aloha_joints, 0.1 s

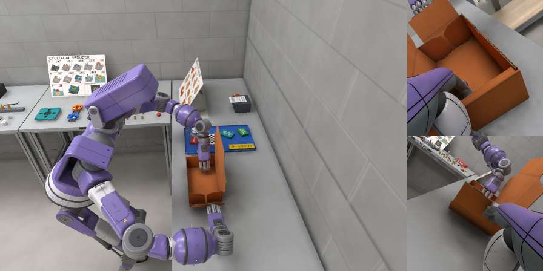R joints 85 49 -66 64 127 -80 -95, 512 -228 57, -3 30 -95, -10 95 30, 96, tips 15 -36 106, 21 130 106, 4 130 109, -12 131 105. L joints 83 54 -72 96 93 -62 -52, 470 189 19, -1 12 -99, -10 99 13, 41, tips 15 -18 124, 21 -73 124, 5 -74 124, -12 -76 121. Torso joints 419. Base. Camera 466 -898 1093, 1 78 -62, 100 -1 0
[1.452, 0.948, -1.254, 1.671, 1.628, -1.082, -0.905, 0.42, 0.015, -0.018, 0.124, 0.021, -0.073, 0.124, 0.005, -0.074, 0.124, -0.012, -0.076, 0.121, 1.476, 0.861, -1.145, 1.110, 2.225, -1.391, -1.662, 1.00, 0.015, -0.036, 0.106, 0.021, 0.130, 0.106, 0.004, 0.130, 0.109, -0.012, 0.131, 0.105, 0.419, 0.000, 0.000, 0.000]

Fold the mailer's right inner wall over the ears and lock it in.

[1.440, 0.942, -1.263, 1.654, 1.612, -1.074, -0.917, 0.45, 0.015, -0.018, 0.124, 0.022, -0.076, 0.125, 0.004, -0.076, 0.126, -0.012, -0.076, 0.121, 1.476, 0.857, -1.140, 1.107, 2.230, -1.393, -1.662, 1.00, 0.015, -0.037, 0.107, 0.021, 0.130, 0.106, 0.004, 0.130, 0.108, -0.012, 0.132, 0.104, 0.418, 0.000, 0.000, 0.000]
